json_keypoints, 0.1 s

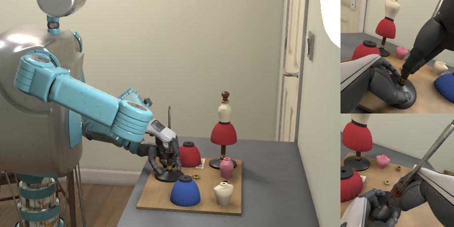R 447 -63 859, 16 22 -96, 82 -58 0, 8, tips 15 34 125, 23 57 125, 7 58 126. L 446 -57 810, 37 -79 -49, -91 -42 -1, 33, tips 18 -14 124, 16 -80 125, 6 -44 73. Base. Camera 453 -1709 1504, 0 96 -29, 100 0 1
{"right": {"points": [427.5, -89.8, 974.6, 435.5, -54.8, 859.3, 458.3, -71.0, 859.3], "thumb": [14.9, 34.5, 124.5], "index": [23.5, 56.7, 125.3], "middle": [6.7, 58.0, 125.7]}, "left": {"points": [401.9, 37.4, 868.9, 422.4, -68.3, 809.7, 470.3, -46.2, 810.3], "thumb": [18.1, -14.1, 124.4], "index": [16.4, -80.1, 125.5], "middle": [6.1, -43.6, 72.7]}, "base": [0.0, 0.0, 0.000]}

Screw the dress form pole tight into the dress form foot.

{"right": {"points": [427.9, -90.1, 975.6, 438.6, -57.2, 860.3, 455.1, -68.5, 860.3], "thumb": [13.9, 34.5, 124.5], "index": [23.5, 55.7, 125.3], "middle": [6.7, 57.0, 125.7]}, "left": {"points": [401.5, 37.8, 864.8, 421.1, -67.7, 804.8, 470.0, -45.1, 805.2], "thumb": [15.2, -13.7, 124.4], "index": [15.1, -79.9, 125.4], "middle": [6.2, -43.7, 72.2]}, "base": [-0.1, 0.2, 0.000]}
